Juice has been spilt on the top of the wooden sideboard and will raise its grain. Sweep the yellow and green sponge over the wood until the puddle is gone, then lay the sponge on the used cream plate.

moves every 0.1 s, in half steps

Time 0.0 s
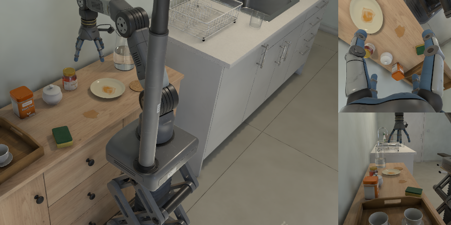C538 R437707604500600500440500420126t500427623i572500623m500572623r428500623e483644554

R502498499t500501500i499500500m500499500r501500500
R497506487500502500500t500505501i493500502m500493502r507500502
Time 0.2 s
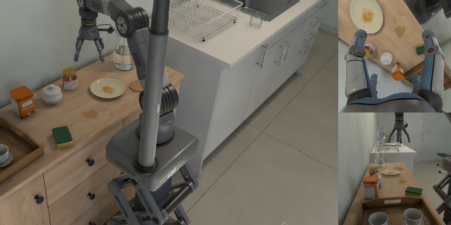C538 R437707603500600500440500420126t500428623i572500623m500572623r428500623e483644554

R489516467500508500500t500519505i472500506m500472506r528500506
R482530444500512500500t500507502i489500503m500489503r511500503
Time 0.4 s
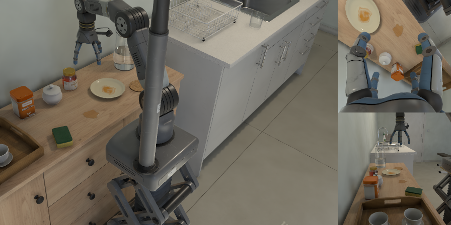C538 R435710599500600500437500422108t500438626i559500627m500559627r441500627e483643552

R476540429500516500500t500520503i470500502m500470502r530500502
R473546422500518500500t500499499i501500499m500501499r499500499
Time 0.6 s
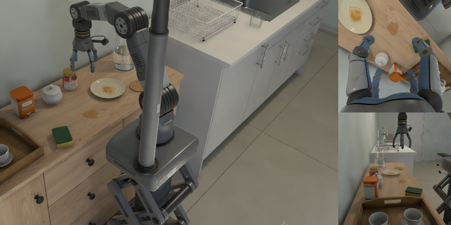C538 R432715591501600500432500427090t500445627i548500628m500548628r452500628e482641549

R473550422500518502500t500512500i482500499m500482499r518500499
R475554424500518502500t500485496i522500495m500522495r478500495
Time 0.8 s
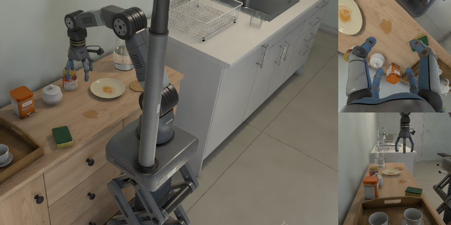C538 R429721582500600500427500431085t500447627i545500628m500545628r455500628e481640545

R476556427500518500500
R476558427500520500500
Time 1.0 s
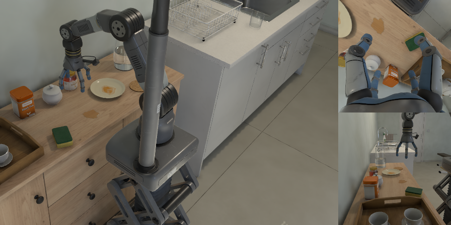C538 R426727574501600500422501437114t500434624i562500625m500562625r438500625e479641543

R475562430500520502500i511500497m500511497r489500497
R476566435500518502500t500498499
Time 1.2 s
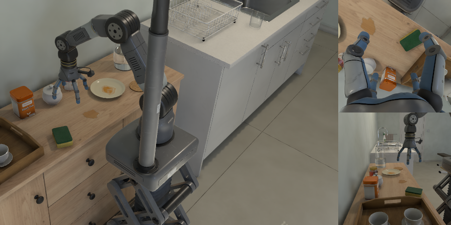C538 R423735566500600500418500443122t500432624i567500623m500567623r433500623e476642541

R480566438500518502500
R483566443498516501500
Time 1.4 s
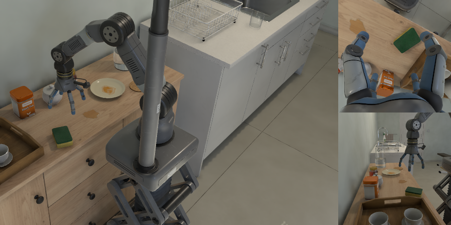C538 R420742560500600500414500449124t500431623i568500623m500568623r432500623e472644539

R486560454498514500500
R490550465500512500500
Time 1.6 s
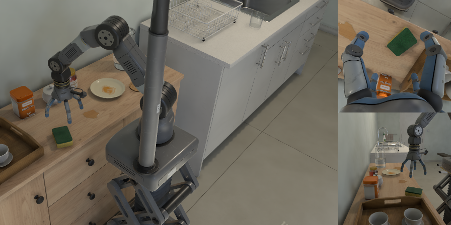C538 R419749555501600500412501453124t500431623i568500623m500568623r432500623e468647538

R494536474500510502500
R498522483500506502500
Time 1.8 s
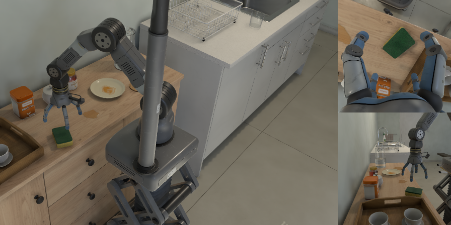C538 R418753552500600500410500456124t500431623i568500623m500568623r432500623e466649538

hold
hold
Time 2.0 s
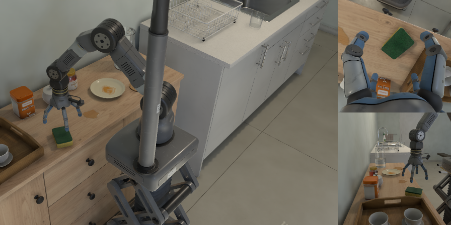C538 R418754552500600500410500457124t500431623i568500623m500568623r432500623e465649537

hold
hold
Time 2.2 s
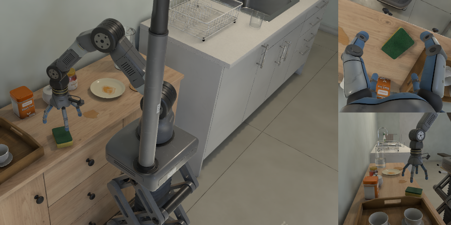C538 R418753552500600500410500456124t500431623i568500623m500568623r432500623e465649537

hold
R504496501
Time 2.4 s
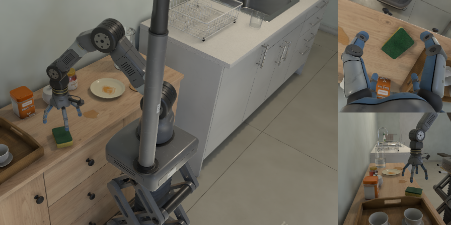C538 R418753552500600500410500456124t500431623i568500623m500568623r432500623e465649537

R504494501
R504496501
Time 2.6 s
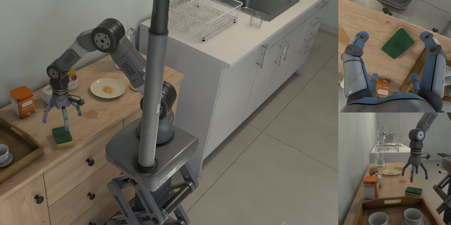C538 R418753552500600500410500456124t500431623i568500623m500568623r432500623e465649537

hold
R504498501
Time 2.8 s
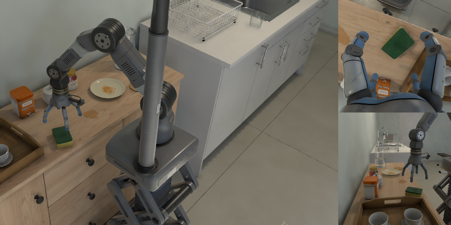C538 R418753552500600500410500456124t500431623i568500623m500568623r432500623e465649537

R502502500
R499522498
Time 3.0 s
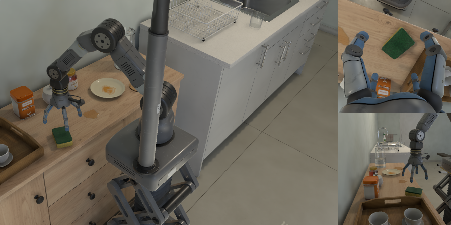C538 R418754552500600500410500456124t500431623i568500623m500568623r432500623e465649538

R496544493
R494560492500498500500
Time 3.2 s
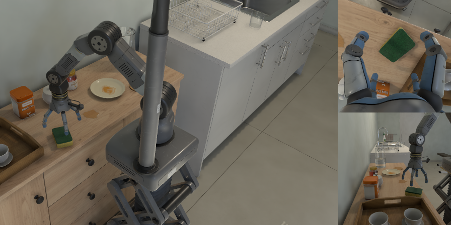C538 R417760551500600500410500456124t500431623i568500623m500568623r432500623e462652538

R495568495
R499564498
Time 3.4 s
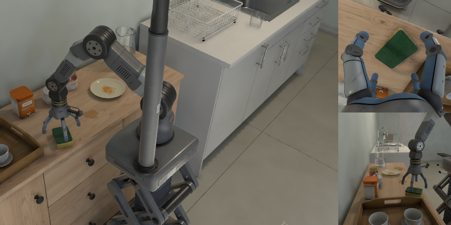C538 R416768550500600500410500456124t500431623i568500623m500568623r432500623e458657539

R502554499
R504540499
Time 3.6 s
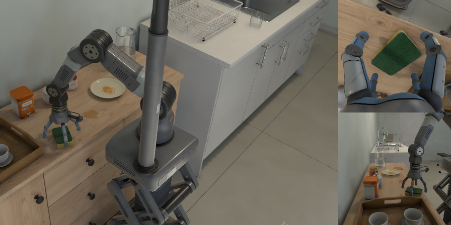C538 R416774550500600500410500456124t500431623i568500623m500568623r432500623e455661539

R504526501
R502510500
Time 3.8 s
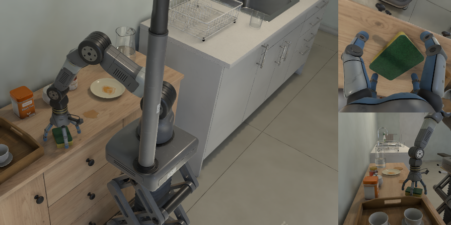C538 R416776550500600500410500456124t500431623i568500623m500568623r432500623e454663540

hold
hold
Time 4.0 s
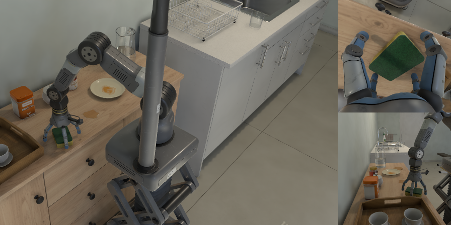C538 R416776550500600500410500456124t500431623i568500623m500568623r432500623e454663540

Rt500501500i499500500m500499500r501500500
Rt500513500i488500500m500488500r512500500
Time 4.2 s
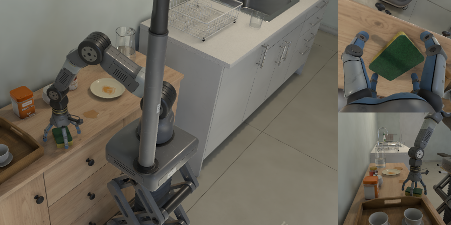C538 R416776550500600500410500456123t500432623i568500623m500568623r432500623e454663540

hold
Rt500511500i489500500m500489500r511500500
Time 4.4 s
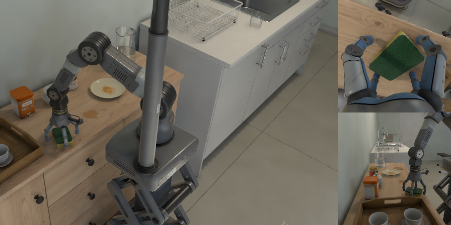C538 R416776550500600500410500456103t500442623i558500623m500558623r442500623e454663540

Rt500506500i489500500m500489500r511500500
Rt500504500i488500500m500488500r512500500
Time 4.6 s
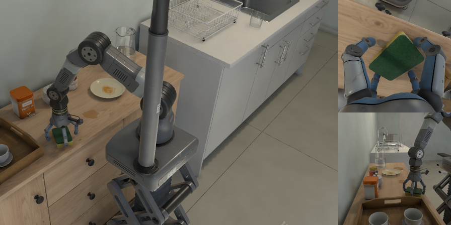C538 R416776550500600500410500456094t500445623i553500623m500553623r447500623e454663540

Rt500504500i488500500m500489500r512500500
Rt500505500i488500500m500489500r512500500
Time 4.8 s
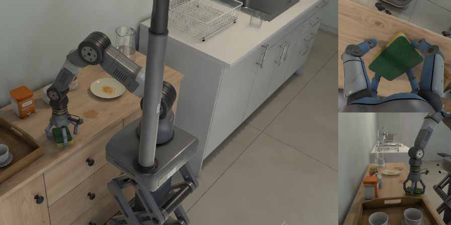C538 R416776550500600500410500456085t500448623i549500623m500546623r451500623e454663540

Rt500507500i488500500m500488500r512500500
Rt500509500i488500500m500488500r512500500
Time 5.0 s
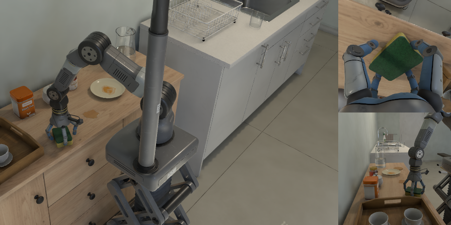C538 R416776550500600500410500456075t500452623i546500624m500540623r454500624e454663540

Rt500509500i501500500m500489500r499500500
Rt500509500m500495500
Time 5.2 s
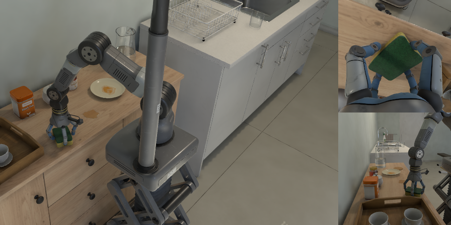C538 R416776550500600500410500456064t500458623i547500624m500535624r453500624e454663540

Rt500512500m500494500
Rt500503500i499500499m500497499r501500499
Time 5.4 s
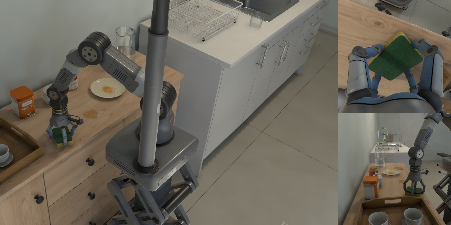C538 R416776550500600500410500456059t500463623i550500624m500535624r450500624e454663540

Rt500503499i490500499m500490498r510500499
Rt500506498i484500498m500485496r516500498
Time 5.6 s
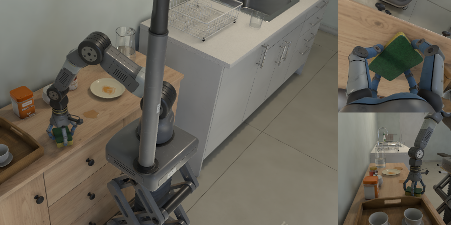C538 R416776550500600500410500456057t500462623i548500623m500533623r452500623e454663540

Ri485500499r515500499
R503482505i487500499m500488497r513500499
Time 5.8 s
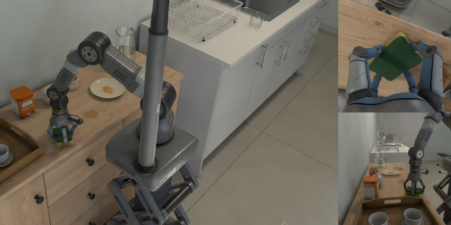C538 R416776550500600500410500456050t500465623i543500623m500528622r457500623e454663540

R504460511500502500500t500507499i488500499m500489497r512500499
R509452533
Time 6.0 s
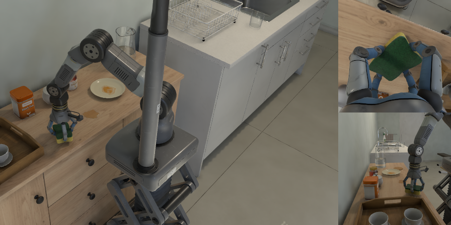C538 R416771552500600500410500456047t500466622i542500623m500527622r458500623e456661540

R515456565500504500500t500507499i489500499r511500499
R518472589i489500498m500490497r511500498
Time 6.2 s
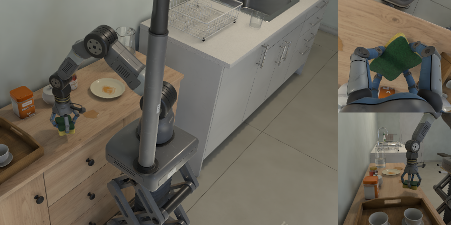C538 R418767561500600500409500458045t500467623i541500623m500526622r459500623e459658543

R520488597500504500500i489500498r511500498
R520502597500504500500t500506498i489500498m500490497r511500498
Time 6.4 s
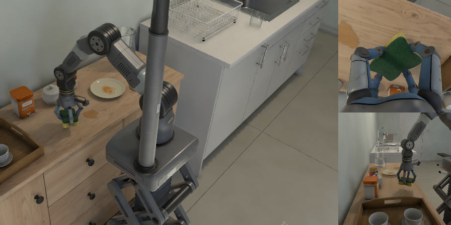C538 R420767571500600500409500459044t500467623i540500623m500525622r460500623e461659549

R521514595500504500500
R519524585t500506499
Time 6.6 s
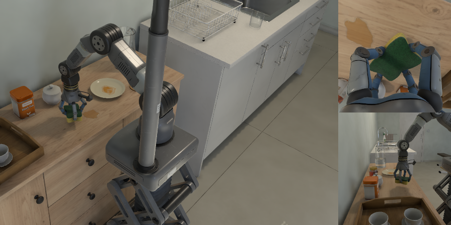C538 R422769582500600499408500460043t500468622i540500623m500524622r460500623e462662555

R513530565502502500500
R509522539t500506499m500491497
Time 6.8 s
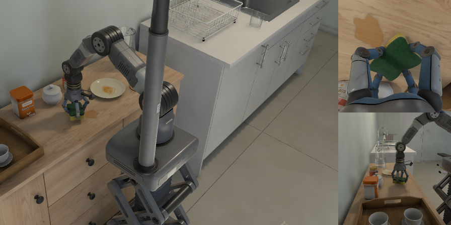C538 R423772588500600499408500461043t500468623i539500623m500524622r460500623e462666559

R505508515i489500498m500490497r511500498
hold
